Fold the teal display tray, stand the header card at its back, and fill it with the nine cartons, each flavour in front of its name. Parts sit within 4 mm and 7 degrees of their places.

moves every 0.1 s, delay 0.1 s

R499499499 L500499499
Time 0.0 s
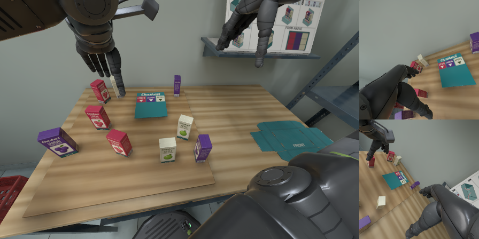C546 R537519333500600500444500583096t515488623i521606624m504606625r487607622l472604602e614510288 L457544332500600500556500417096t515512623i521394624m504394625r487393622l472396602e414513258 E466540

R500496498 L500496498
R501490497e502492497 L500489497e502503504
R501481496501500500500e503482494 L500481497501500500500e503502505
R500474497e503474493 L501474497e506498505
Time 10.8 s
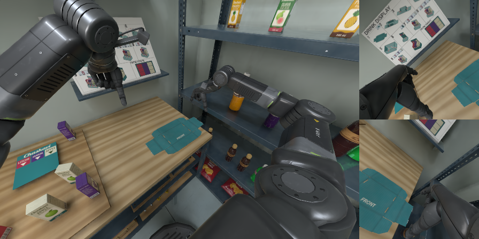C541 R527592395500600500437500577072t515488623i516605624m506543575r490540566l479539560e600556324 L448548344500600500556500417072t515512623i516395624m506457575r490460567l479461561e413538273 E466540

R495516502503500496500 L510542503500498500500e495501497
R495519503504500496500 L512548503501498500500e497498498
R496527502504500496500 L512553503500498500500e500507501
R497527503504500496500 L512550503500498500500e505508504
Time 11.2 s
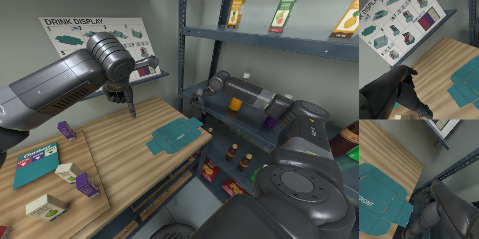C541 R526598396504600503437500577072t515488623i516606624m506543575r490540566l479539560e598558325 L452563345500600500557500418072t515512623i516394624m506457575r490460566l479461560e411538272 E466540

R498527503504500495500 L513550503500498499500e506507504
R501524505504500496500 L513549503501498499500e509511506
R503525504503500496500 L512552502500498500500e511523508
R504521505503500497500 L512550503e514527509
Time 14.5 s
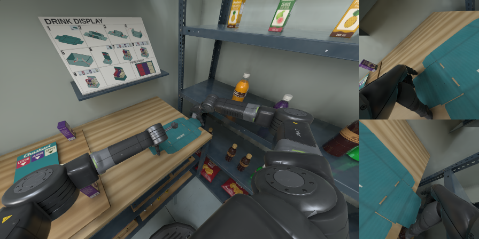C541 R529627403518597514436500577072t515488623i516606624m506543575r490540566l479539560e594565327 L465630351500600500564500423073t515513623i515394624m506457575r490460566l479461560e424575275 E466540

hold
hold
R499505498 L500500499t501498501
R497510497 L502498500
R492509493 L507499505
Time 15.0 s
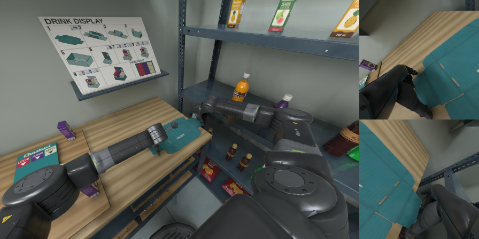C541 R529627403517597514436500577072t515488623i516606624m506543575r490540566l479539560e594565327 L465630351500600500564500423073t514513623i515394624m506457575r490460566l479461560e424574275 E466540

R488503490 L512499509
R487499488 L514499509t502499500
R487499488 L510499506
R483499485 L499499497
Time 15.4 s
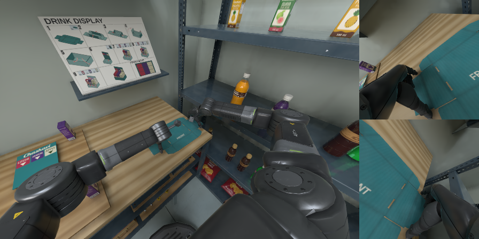C541 R526630400518597514436500577072t515488623i515606624m506543575r490540566l479539560e593567327 L469630353500600500564500423071t515512623i515394624m506457575r490460566l479461560e430574277 E466540

R478499480 L487499487
R475499477 L477500480
R474499475 L473500477500500499500e468500488
R474499475t501500500 L473499476t499500500
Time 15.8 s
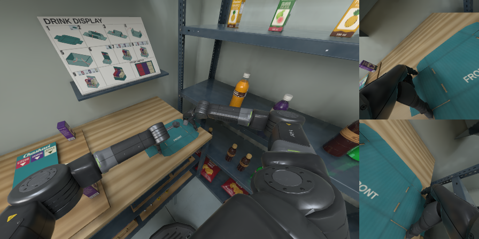C541 R518630394517597514437500577072t514488623i515606624m506543575r490540566l479539560e591569328 L467630351500600500564500423071t517512623i515394624m506457575r490460566l479461560e424575275 E466540

R475499476500501500500 L474499476499501500500
R475499476 L475500477
R475499476 L474500477t499500499
R474499475 L473499476500500500500t498501499e472498482
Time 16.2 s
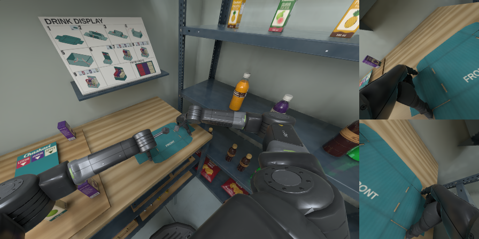C541 R508630384517597514437500578073t514487623i515606624m506543575r490540566l479539560e587572330 L456630342500600500563500423072t516512623i515394624m506457575r490460566l479461560e411575269 E466540

R474499476t501501500e484507507 L474499476t498503498i499501500e473497481
R475499477 L475499477t499501500e475497480
R476499478 L477500479500501500500t500500501
R481499482500501500500 L480500483t501498502
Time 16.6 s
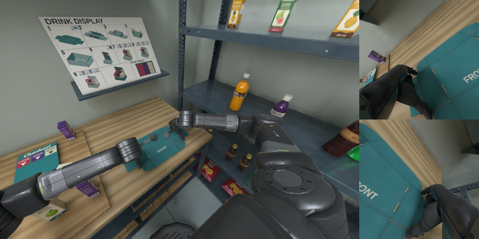C541 R498630375517597514437500578072t515488623i515606624m506543575r490540566l479539560e581576333 L446630333500600500563500422073t514514621i515395624m506457575r490460566l479461560e400575260 E466540

R486499486t501500500 L486499487t501499501
R493499492 L493499492
hold
Li501500500
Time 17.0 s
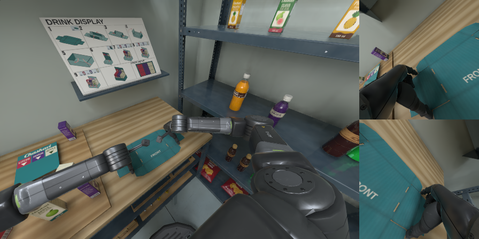C541 R491630368518597514438500578072t515488623i515606624m506543575r490540566l479539560e576579334 L439631327500600500562500422072t516513623i515395624m506457575r490460566l479461560e394575255 E466540

hold
hold
Rt501501499i500499500
Rt502503500 Lt499499500
Rt502504500 Li500501500
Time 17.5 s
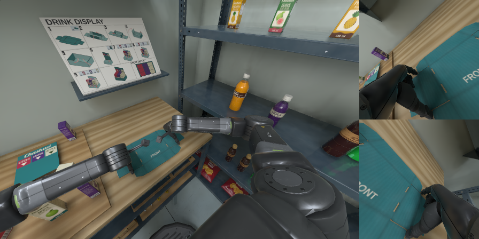C541 R491631368518597514438500578072t515488623i515606624m506543575r490540566l479539560e576579334 L439631327500600500562500422072t515512623i515394623m506457575r490460566l479461560e394575255 E466540

Rt503504502 Li500502500
Rt502504502 Li500504501
Rt501503501 Li501505501
Li500506502
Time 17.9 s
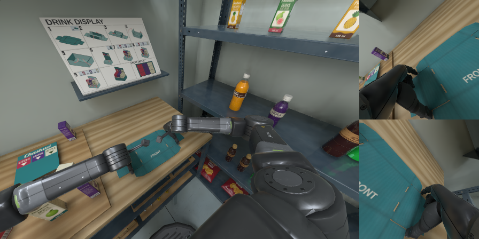C541 R491630368518597514438500578070t516490623i515606623m506543575r490540566l479539560e576579334 L439631327500600500562500422071t515512623i515395623m506457575r490460566l479461560e394575255 E466540

Rt500502500 Li500507502
Lt500499500i500509503
hold
Lt501498500i501509502
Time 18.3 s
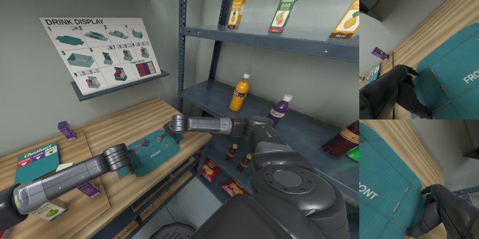C541 R491630368518597514438500578069t516491623i515606623m506543575r490540566l479539560e576579334 L439630327500600500563500422070t515513622i515399625m506457575r490460566l479461560e394575255 E466540

Li501509502
hold
Lt501498501
Lt501497501
Ri500498500 Lt501496501
Ri500496501
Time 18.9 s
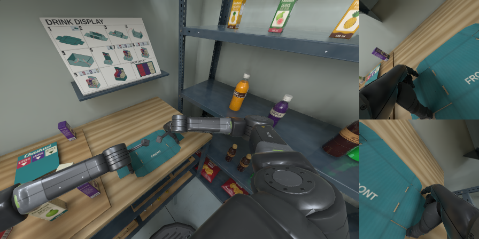C541 R491630368518597514438500578069t515491623i515606623m506543575r490540566l479539560e576579334 L438630327500600501563501422067t515512623i515402626m506457575r490460566l479461560e394575255 E466540

Ri500495501
Ri500494502
Ri500493502
Ri500492502
Rt502501500i501491502 Lt500498500
Ri501490503
Ri501491502
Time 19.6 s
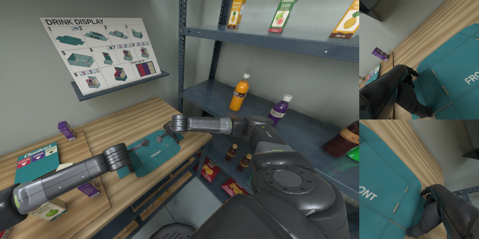C541 R491630368518597514438500578066t515491623i515601624m506543575r490540566l479539560e576579334 L439630327500600500563500422065t516509623i515402626m506457575r490460566l479461560e394575255 E466540

Ri501492502
hold
Li501507501
hold
Rt500501500
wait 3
Ri502494501
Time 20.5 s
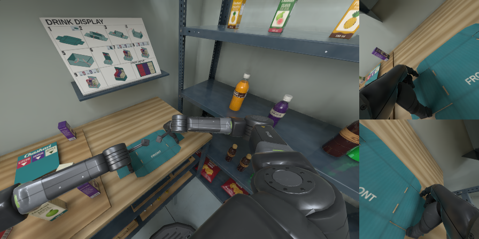C541 R490630368517597515438499578064t516491623i515597626m506543575r490540566l479539560e576579334 L439630327500600500563500422064t515509623i515403626m506457575r490460566l479461560e394575255 E466540

hold
hold
R500495498495498504500t499512503i500492501 L502491499499503500500
R500489499491495509500t499511502i500495500 L504483499499507499500
R497484501489490511500 L505480500498514499500t500502500i501504501
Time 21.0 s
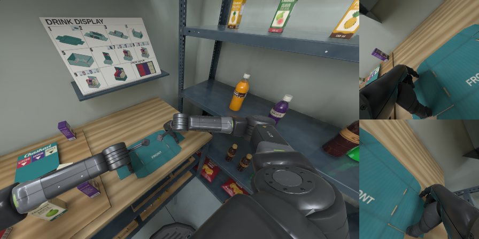C541 R490629368513599511437500577056t516497624i516591626m506543575r490540566l479539560e577578334 L439628327500600500560500420061t516508623i516408626m506457575r490460566l479461560e394574255 E466540

R491481502490485511500t500515501i500491501m500500498r500500499l500500499 L506484499495520499500t500504500i500490498e491484497
R483484505493478507500t500500499i500502499m500500499r500500501l500500499 L506489499494524498500i499486497e492484497
R477489507497473503500t500508500i500492500r500500499 L507492499493525497500i499487497
R473493508500471501500t500493499i500506498m500500501r500500501l500500501 L507494499493525497500
